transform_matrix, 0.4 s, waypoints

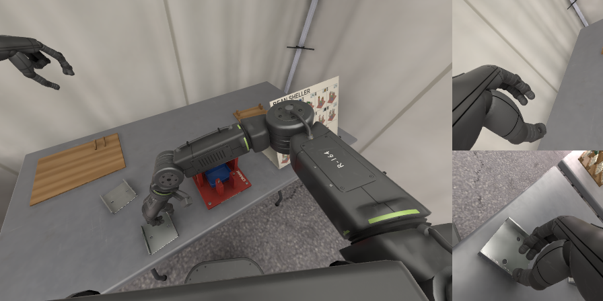R 299 167 831, 7 -12 -99, -49 86 -14, 20, tips 12 23 104, 20 56 105, 5 56 105, -8 34 56, -18 33 50. L 543 361 1156, 28 -11 -95, -90 32 -30, 35, tips 13 -15 104, 20 -63 106, 5 -63 105, -9 -34 55, -18 -33 50. Base. Camera 130 -5 1332, 64 -6 -77, -9 -100 0
right matrix: -0.868 -0.492 0.068 0.299 -0.497 0.860 -0.119 0.167 0.000 -0.137 -0.991 0.831; gripper: 0.020; thumb: 0.012 0.023 0.104; index: 0.020 0.056 0.105; middle: 0.005 0.056 0.105; ring: -0.008 0.034 0.056; little: -0.018 0.033 0.050
left matrix: -0.341 -0.898 0.277 0.543 -0.940 0.324 -0.107 0.361 0.007 -0.297 -0.955 1.156; gripper: 0.035; thumb: 0.013 -0.015 0.104; index: 0.020 -0.063 0.106; middle: 0.005 -0.063 0.105; ring: -0.009 -0.034 0.055; little: -0.018 -0.033 0.050
base: 0.000 0.000 0.000

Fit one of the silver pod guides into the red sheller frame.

right matrix: -0.868 -0.491 0.068 0.301 -0.496 0.860 -0.119 0.170 0.000 -0.137 -0.991 0.758; little: -0.018 0.032 0.051
left matrix: -0.341 -0.898 0.277 0.543 -0.940 0.323 -0.108 0.361 0.007 -0.297 -0.955 1.156; thumb: 0.014 -0.016 0.104; middle: 0.006 -0.063 0.105; ring: -0.009 -0.033 0.055; little: -0.018 -0.033 0.049
